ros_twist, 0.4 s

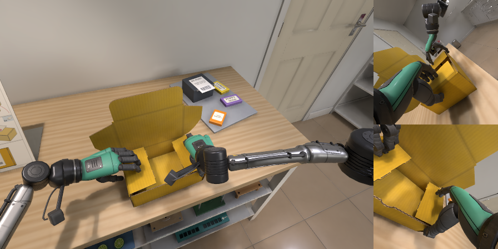R 507 -96 83, 17 -18 -97, 98 2 17, 96, tips 16 -9 122, 23 106 124, 7 107 125, -9 40 66, -21 39 59. L 521 115 86, 18 -47 -86, 4 88 -48, 47, tips 15 -16 124, 21 -79 126, 4 -78 125, -13 -79 122, -28 -80 109. Base. Camera 183 72 614, 64 -27 -72, -35 -94 3

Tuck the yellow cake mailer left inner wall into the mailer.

right_twist: {linear: {x: 0.000, y: 0.000, z: 0.000}, angular: {x: 0.00, y: 0.00, z: 0.00}}
right_gripper: {position: 0.086}
right_thumb: {thumb_x: 0.000, thumb_y: 0.000, thumb_z: 0.000}
right_index: {index_x: 0.000, index_y: 0.000, index_z: 0.000}
right_middle: {middle_x: 0.000, middle_y: 0.000, middle_z: 0.000}
right_ring: {ring_x: 0.000, ring_y: 0.000, ring_z: 0.000}
right_little: {little_x: 0.000, little_y: 0.000, little_z: 0.000}
left_twist: {linear: {x: 0.003, y: -0.025, z: -0.059}, angular: {x: 0.40, y: 0.03, z: 0.07}}
left_gripper: {position: 0.048}
left_thumb: {thumb_x: 0.000, thumb_y: 0.000, thumb_z: 0.000}
left_index: {index_x: 0.000, index_y: 0.000, index_z: 0.000}
left_middle: {middle_x: 0.000, middle_y: 0.000, middle_z: 0.000}
left_ring: {ring_x: 0.000, ring_y: 0.005, ring_z: 0.000}
left_little: {little_x: -0.001, little_y: 0.004, little_z: 0.000}
cmd_vel: {linear: {x: 0.000, y: 0.000}, angular: {z: 0.000}}
